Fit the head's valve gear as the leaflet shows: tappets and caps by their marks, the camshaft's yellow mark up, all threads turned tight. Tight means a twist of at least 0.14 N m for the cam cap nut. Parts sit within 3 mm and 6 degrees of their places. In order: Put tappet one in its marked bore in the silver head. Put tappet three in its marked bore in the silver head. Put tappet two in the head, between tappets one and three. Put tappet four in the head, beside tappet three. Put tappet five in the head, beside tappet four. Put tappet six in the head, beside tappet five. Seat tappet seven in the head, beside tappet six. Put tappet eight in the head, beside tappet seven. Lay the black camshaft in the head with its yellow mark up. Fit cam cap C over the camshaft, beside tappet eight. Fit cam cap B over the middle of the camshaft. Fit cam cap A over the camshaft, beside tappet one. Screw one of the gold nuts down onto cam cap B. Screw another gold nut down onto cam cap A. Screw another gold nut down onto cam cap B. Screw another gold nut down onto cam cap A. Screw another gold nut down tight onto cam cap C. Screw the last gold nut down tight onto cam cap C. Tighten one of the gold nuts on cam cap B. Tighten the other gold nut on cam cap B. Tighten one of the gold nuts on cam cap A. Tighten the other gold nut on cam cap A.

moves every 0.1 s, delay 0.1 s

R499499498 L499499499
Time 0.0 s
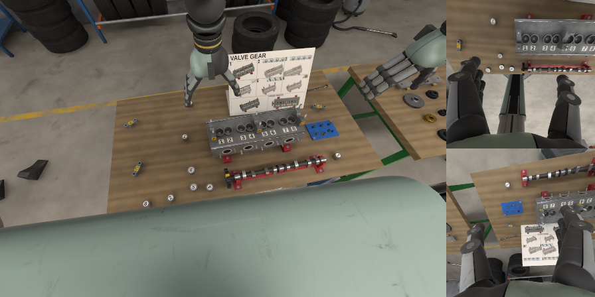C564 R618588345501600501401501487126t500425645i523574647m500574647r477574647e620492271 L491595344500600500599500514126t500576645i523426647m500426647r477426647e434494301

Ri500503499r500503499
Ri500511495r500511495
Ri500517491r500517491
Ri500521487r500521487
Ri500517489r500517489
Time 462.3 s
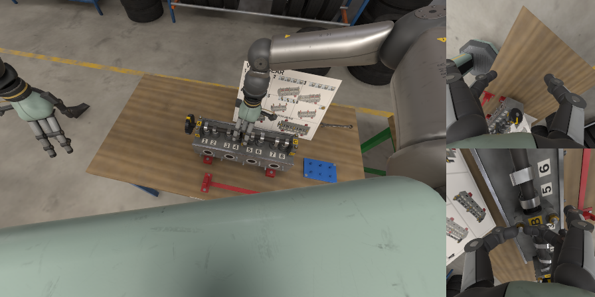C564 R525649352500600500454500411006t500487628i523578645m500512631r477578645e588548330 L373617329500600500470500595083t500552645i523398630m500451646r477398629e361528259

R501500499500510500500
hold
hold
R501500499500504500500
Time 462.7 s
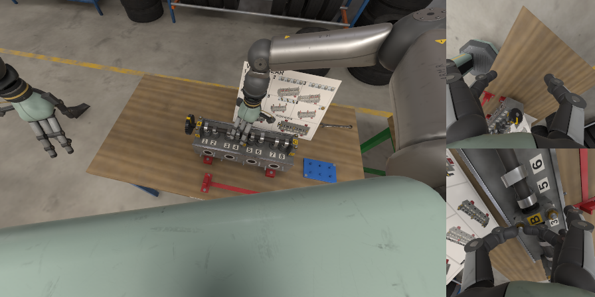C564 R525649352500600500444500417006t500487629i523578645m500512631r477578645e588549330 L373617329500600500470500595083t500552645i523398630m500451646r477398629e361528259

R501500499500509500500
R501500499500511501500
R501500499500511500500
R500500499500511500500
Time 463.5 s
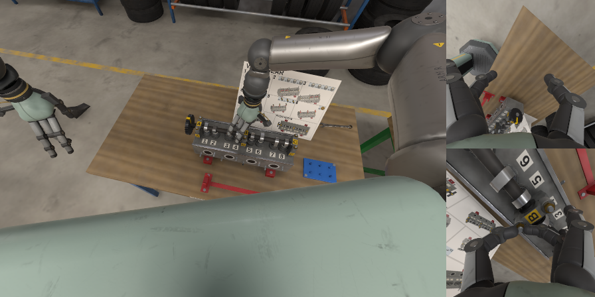C564 R525649352500600500425500434006t500487629i523578645m500512631r477579645e588550330 L373617329500600500470500595083t500552645i523398630m500451646r477398629e360528259

Rt500518487m500470476
Rt500507496m500488494
Rt500499500m500499500r500499500
Rm500501500r500499500
R501500499t500499500r500501500
R501500499t500499500m500502500r500501500
Rt500497500m500504500
Rt500493500i500508496m500507500r500507496
Rt500493500i500514492m500505500r500514492
Rt500496500i500514492r500514492
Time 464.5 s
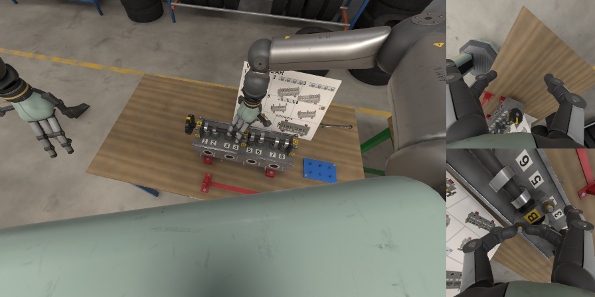C564 R525650352500600500425500434014t500483629i523579645m500515631r477580644e588551330 L373617329500600500470500595083t500552645i523398630m500451646r477398629e361528259

Rt500499501i500513491r500513491
Ri500512491r500511492
Rt500501500i500510493r500508493
Rt500501500
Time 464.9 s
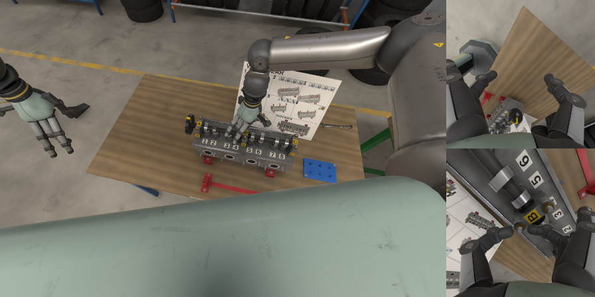C564 R525650352500600500425500434021t500480629i523596635m500518631r477597634e588551330 L373617329500600500470500595083t500552645i523398630m500451646r477398629e361528259

Rr500502498
R501499499501499500500r500502498
R502498499501493500500i500501499r500502498
R503497499500484500500r500503498
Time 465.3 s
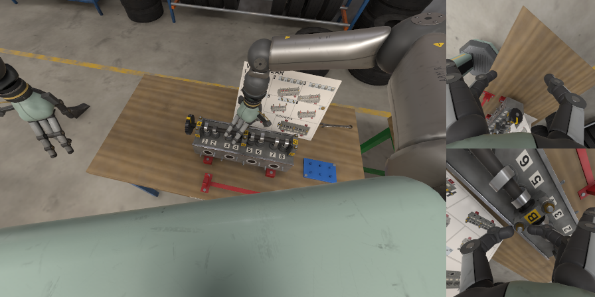C564 R524649352500600500426500433020t500480629i523601631m500518631r477599632e588550330 L373617329500600500470500595083t500552645i523398630m500451646r477398629e361528259

R502497499500471500500i500502498e497491502
R501498499500460501500
R501499499500456501500r500503497
R502500499500458500500t500502500m500498500
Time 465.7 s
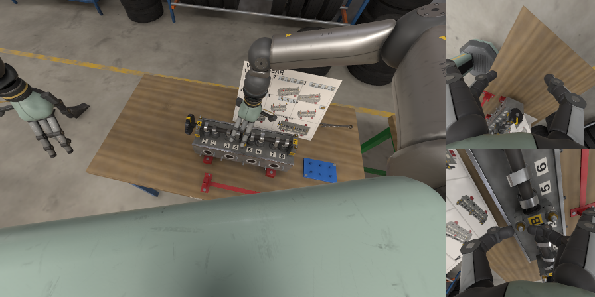C564 R525648352500600500459500409020t500480629i523601631m500518631r477601631e588547330 L373617329500600500470500595083t500552645i523398630m500451646r477398629e361528259

R501501499500467500500t500505500i500502498m500495500
R501502499500477500500m500495500
R501501499500488500500t500504500m500495500
R501500499t500503500m500494500
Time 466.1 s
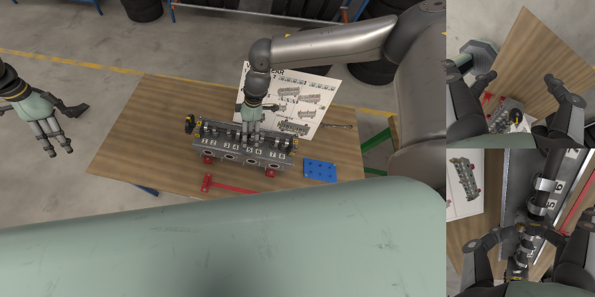C564 R525649352500600500508500400013t500484629i523600631m500515631r477603629e587545330 L373617329500600500470500595083t500552645i523398630m500451646r477398629e361528259

Rt500503500m500497500e498496501
Rt500503500m500500499
Rt500503497i500502498m500491495r500499501
Rt500513490i500499500m500477483r500495504
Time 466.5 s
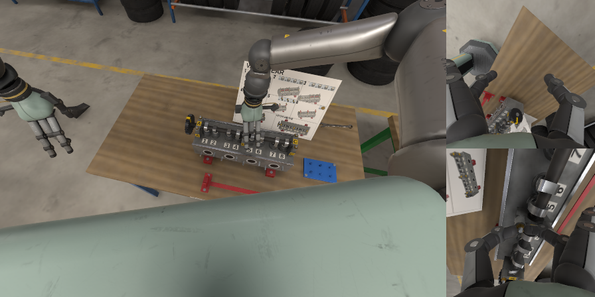C564 R525649352500600500511500401009t500486630i523600631m500513632r477603629e587544331 L373617329500600500470500595083t500552645i523398630m500451646r477398629e361528259

Rt500510493i500498502m500480488r500494505
Ri500498502r500494505
Rt500510493i500499501m500480487r500494504
Rt500511493i500499501m500479487r500494504
